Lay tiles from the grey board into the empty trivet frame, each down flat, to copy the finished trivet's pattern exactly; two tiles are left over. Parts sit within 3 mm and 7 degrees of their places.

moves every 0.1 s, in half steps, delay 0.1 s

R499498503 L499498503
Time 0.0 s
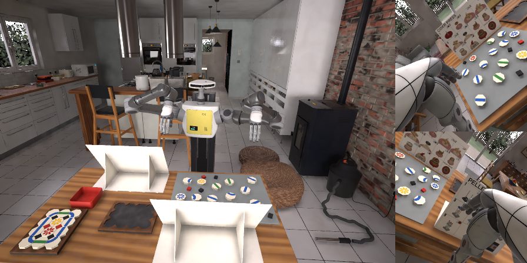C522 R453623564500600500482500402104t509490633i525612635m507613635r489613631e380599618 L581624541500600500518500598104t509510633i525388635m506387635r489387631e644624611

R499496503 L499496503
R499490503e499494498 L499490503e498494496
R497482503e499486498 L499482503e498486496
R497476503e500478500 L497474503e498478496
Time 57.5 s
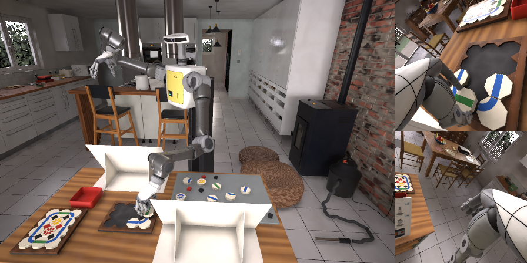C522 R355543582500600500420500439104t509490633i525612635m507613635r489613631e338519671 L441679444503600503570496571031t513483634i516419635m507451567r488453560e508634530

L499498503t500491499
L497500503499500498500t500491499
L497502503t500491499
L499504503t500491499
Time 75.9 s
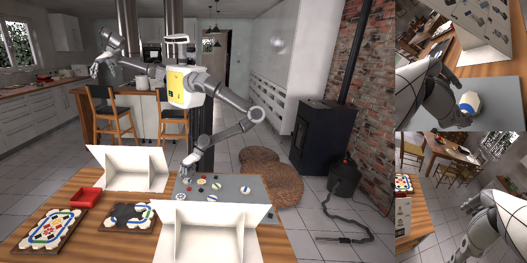C522 R355543582500600500420500439104t509490633i525612635m507613635r489613631e338519671 L484678515498600499583502556036t513485634i516413636m507453580r489456571e585596550

Le493554569
Le487556571
Le480560574
Le472562576
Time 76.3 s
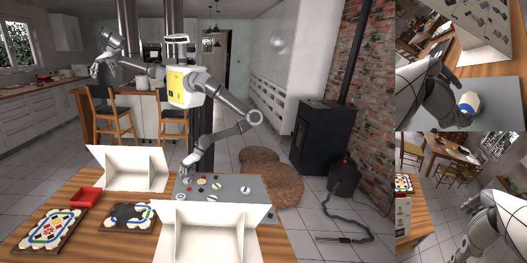C522 R355543582500600500420500439104t509490633i525612635m507613635r489613631e338519671 L484678515498600499583502555036t513485634i516413636m507453580r489456571e583607565

Le473548558
hold
hold
hold
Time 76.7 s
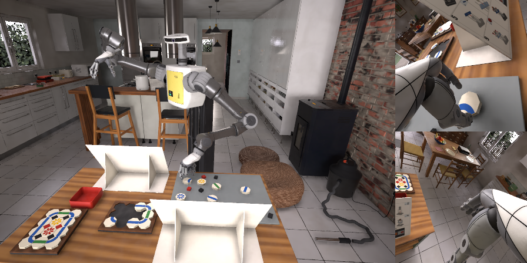C522 R355543582500600500420500439104t509490633i525612635m507613635r489613631e338519671 L484678515498600499583502555036t513485634i516413636m507453580r489456571e580613573

L501516502
L501532502500502500500
L501530502
L501522502
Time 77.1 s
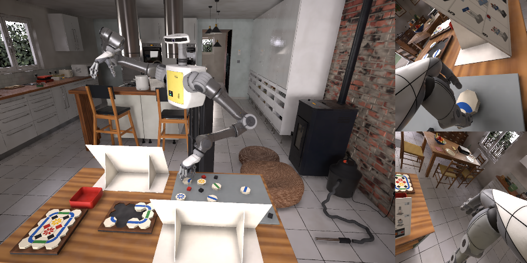C522 R355543582500600500420500439104t509490633i525612635m507613635r489613631e338519671 L484682515499600499584502555036t513485634i516413636m507453580r489456571e579614573

L501512502
hold
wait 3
L500498500
hold
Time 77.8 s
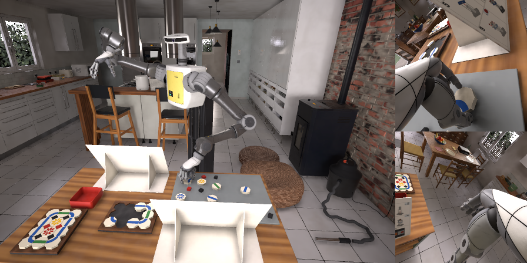C522 R355543582500600500420500439104t509490633i525612635m507613635r489613631e338519671 L484685515498600499584502555036t513485634i516413636m507453580r489456571e579615573

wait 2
Lt500498500i500504500
Lt501495500i501507500
Lt501492500i500505500
Lt500495501i500501500
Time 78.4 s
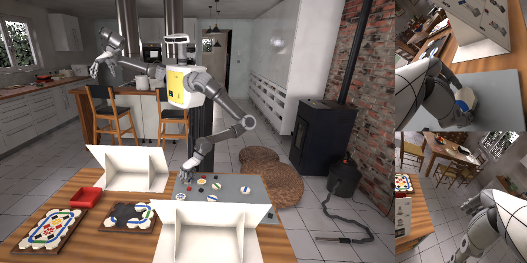C522 R355543582500600500420500439104t509490633i525612635m507613635r489613631e338519671 L484685515498600499584502555032t513483634i516417636m507453580r489456571e579615573

Lt500498500i501505499m500500499r500500499
Lt500495499i501511498m500500496r500500497
L501490502t500495499
L500472500t500491499m500500497r500500497
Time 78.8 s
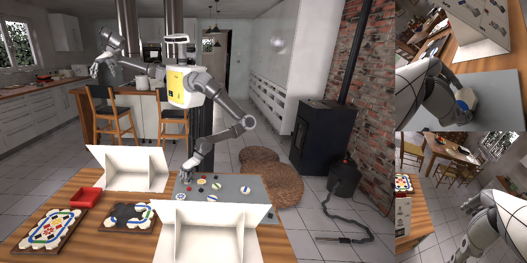C522 R355543582500600500420500439104t509490633i525612635m507613635r489613631e338519671 L484684515499600499584502555031t513483634i516419635m507453577r489456569e579615573

L487458486500502500500t501490499m500500497r500500497
L467454460500508500500t501490499m500500497r500500497
L448462436500514500500t501490499m500500497r500500497
L439476420500516500500t501490499m500500497r500499497e460496384
